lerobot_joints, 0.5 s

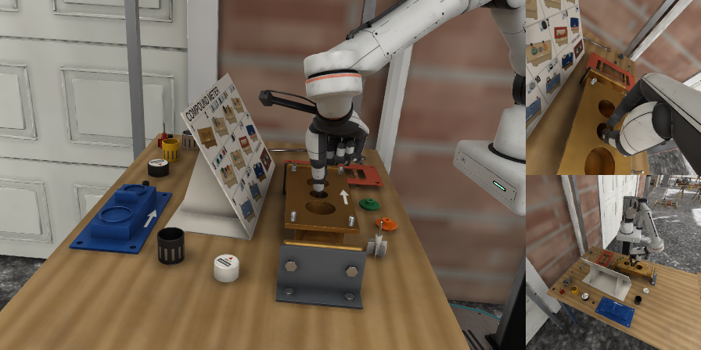R joints -25 47 71 -63 116 106, 621 141 128, -2 -5 -100, -42 -91 6, 0, tips 22 53 176, 23 79 178, 9 64 90, -14 61 79, -31 60 72. Torso joints 575. Base. Camera 868 982 516, -13 -91 -40, -99 12 6
{"j1.pos": -25.1, "j2.pos": 46.5, "j3.pos": 71.4, "j4.pos": -63.2, "j5.pos": 115.7, "j6.pos": 106.5, "grip.pos": 0, "thumb_x.pos": 21.8, "thumb_y.pos": 53.5, "thumb_z.pos": 176.0, "index_x.pos": 22.8, "index_y.pos": 79.5, "index_z.pos": 178.2, "middle_x.pos": 9.0, "middle_y.pos": 64.5, "middle_z.pos": 89.5, "ring_x.pos": -14.3, "ring_y.pos": 60.6, "ring_z.pos": 79.3, "little_x.pos": -31.4, "little_y.pos": 59.6, "little_z.pos": 72.2, "t1.pos": 575.3, "forward.pos": 0.0, "left.pos": 0.0, "turn_left.pos": 0.0}

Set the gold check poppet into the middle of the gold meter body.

{"j1.pos": -25.1, "j2.pos": 46.5, "j3.pos": 71.5, "j4.pos": -63.1, "j5.pos": 115.7, "j6.pos": 106.5, "grip.pos": 4, "thumb_x.pos": 21.5, "thumb_y.pos": 46.4, "thumb_z.pos": 176.2, "index_x.pos": 21.8, "index_y.pos": 87.1, "index_z.pos": 178.3, "middle_x.pos": 9.0, "middle_y.pos": 63.5, "middle_z.pos": 91.6, "ring_x.pos": -14.3, "ring_y.pos": 59.6, "ring_z.pos": 81.3, "little_x.pos": -31.4, "little_y.pos": 58.6, "little_z.pos": 74.2, "t1.pos": 575.3, "forward.pos": 0.0, "left.pos": 0.0, "turn_left.pos": 0.0}
